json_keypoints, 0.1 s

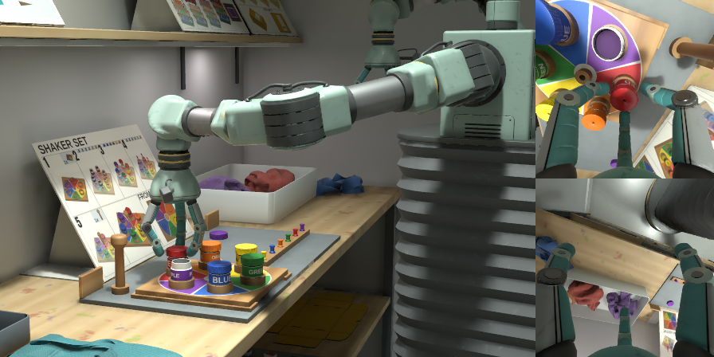R 408 -324 306, 0 0 -100, 0 100 0, 142, tips 0 -82 147, 71 41 147, -71 41 147. L 492 480 79, -2 0 -100, 55 84 0, 50, tips 0 33 147, 28 -16 147, -29 -17 146. Base. Camera -368 1642 447, 49 -86 -16, -87 -50 0
{"right": {"points": [408.4, -324.5, 426.2, 408.2, -405.5, 306.1, 408.6, -243.4, 306.2], "thumb": [0.0, -81.8, 146.7], "index": [70.7, 40.8, 146.7], "middle": [-70.7, 40.8, 146.7]}, "left": {"points": [494.3, 479.6, 199.2, 511.7, 509.4, 79.0, 473.2, 450.8, 79.3], "thumb": [0.0, 33.3, 146.9], "index": [28.3, -16.3, 146.7], "middle": [-28.6, -16.8, 146.2]}, "base": [0.0, 0.0, 0.000]}

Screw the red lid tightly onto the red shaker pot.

{"right": {"points": [408.6, -324.5, 426.1, 408.3, -405.4, 306.0, 408.6, -243.3, 306.2]}, "left": {"points": [494.6, 480.6, 198.8, 491.5, 514.8, 78.6, 494.1, 444.8, 79.0], "index": [28.2, -16.3, 146.2], "middle": [-28.3, -16.4, 146.1]}, "base": [-0.1, 0.0, 0.000]}
